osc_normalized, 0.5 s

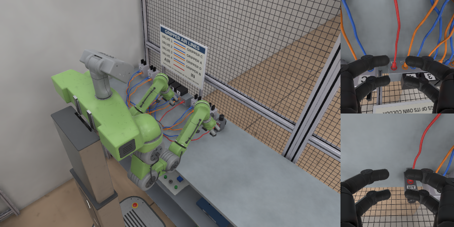R 570 -149 136, 43 1 -90, -2 100 0, 22, tips 19 -19 131, 18 19 130, -18 19 131, -18 -19 130. L 568 206 136, 43 14 -89, -7 99 12, 22, tips 18 19 131, 18 -19 130, -18 -19 131, -18 19 131. Base. Camera -289 -761 1217, 49 55 -68, 75 -66 1

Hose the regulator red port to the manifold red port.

[-0.330, -0.203, 0.228, 0.002, -0.479, 0.001, 0.65, 0.000, 0.000, 0.000, 0.000, 0.000, 0.000, 0.000, 0.000, 0.000, 0.000, 0.000, 0.000, -0.327, -0.008, 0.232, -0.128, -0.477, -0.088, 0.65, 0.000, 0.000, 0.000, 0.000, 0.000, 0.000, 0.000, 0.000, 0.000, 0.000, 0.000, 0.000, 0.000, 0.000, 0.000]
